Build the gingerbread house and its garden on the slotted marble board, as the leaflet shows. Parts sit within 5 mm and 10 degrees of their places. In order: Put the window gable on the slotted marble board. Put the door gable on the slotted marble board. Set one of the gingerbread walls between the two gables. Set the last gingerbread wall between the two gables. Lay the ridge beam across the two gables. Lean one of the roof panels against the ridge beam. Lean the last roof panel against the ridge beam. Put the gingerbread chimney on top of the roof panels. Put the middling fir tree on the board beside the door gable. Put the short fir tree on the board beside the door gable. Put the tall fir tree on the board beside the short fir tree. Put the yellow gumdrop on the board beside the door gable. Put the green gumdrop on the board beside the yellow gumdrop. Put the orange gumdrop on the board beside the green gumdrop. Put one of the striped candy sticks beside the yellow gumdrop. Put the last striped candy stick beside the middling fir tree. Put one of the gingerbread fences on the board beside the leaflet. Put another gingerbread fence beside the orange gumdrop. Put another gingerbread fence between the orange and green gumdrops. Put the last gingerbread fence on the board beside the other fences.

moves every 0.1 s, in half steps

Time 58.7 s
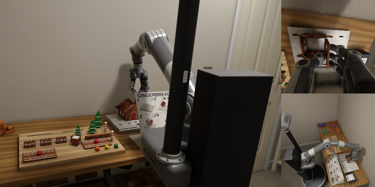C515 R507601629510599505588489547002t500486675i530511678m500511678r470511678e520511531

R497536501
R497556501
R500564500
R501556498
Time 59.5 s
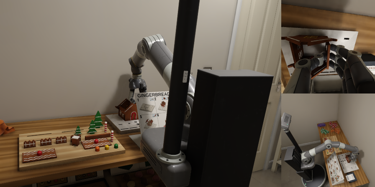C515 R506618629510599505588489546002t500486675i530511678m500511678r470511678e518517534

R498500499
R500504500
R501508498
R501510498
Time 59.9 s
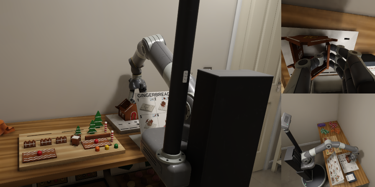C515 R506618629510599505588489546002t500486675i530511678m500511678r470511678e518517534

R500510500
R500510500
R500512500
R500512500
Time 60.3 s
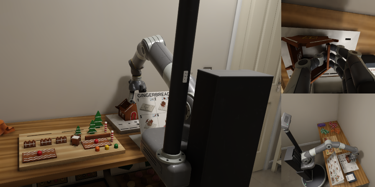C515 R506620629510599505588489546002t500486675i530511678m500511678r470511678e518518534

R500510500
R500510500i500496499m500494498r500493497
R501510498
R502508501
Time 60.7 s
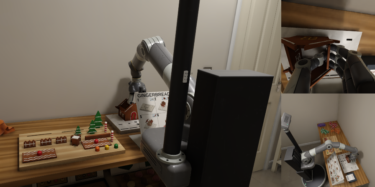C515 R506623628510599505588489546002t500486675i530512678m500511678r470511678e518519535

hold
R500500500
hold
hold
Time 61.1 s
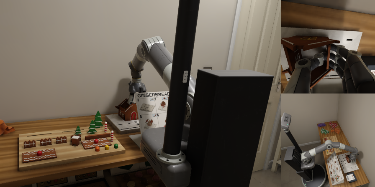C515 R506624629510599505588489546002t500486675i530512678m500511678r470511678e518519535

Rt500506498i500497499m500496499r500497499
Rt500501500i500499500m500499500r500499500
Rt500499500i500501500m500501500r500501500
R500502500t500498500i500503500m500503500r500503500
Rt500497500i500504500m500504500r500504500
Rt500494500i500506500m500507500r500506500
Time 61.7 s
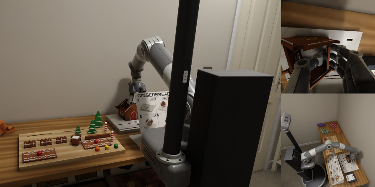C515 R506624629510599505588489546009t500483676i530515678m500515679r470514678e518520535

Rt500496500m500505500
Rt500497500
Rr500502500
hold
R500490500
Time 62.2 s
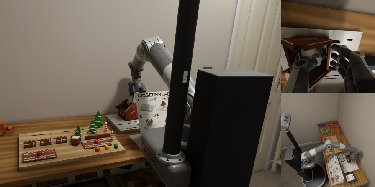C515 R506624629510599505588489546017t500479676i530519678m500519679r470519678e518520535

R500472500
R500450500
R501430498
R499424497
